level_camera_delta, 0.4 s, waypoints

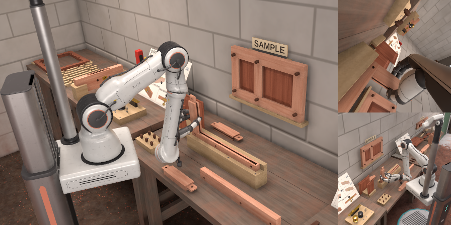R 26 863 1602, 79 -14 60, -60 -1 80, 49, tips 21 30 177, 33 101 179, 8 101 178, -14 61 79, -31 60 72. Base. Camera 1044, -5 46 89, 99 10 0

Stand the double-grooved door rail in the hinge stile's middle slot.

R472466474508494509518t500491500i500509499m500509500r500496511l501497508 B500500500
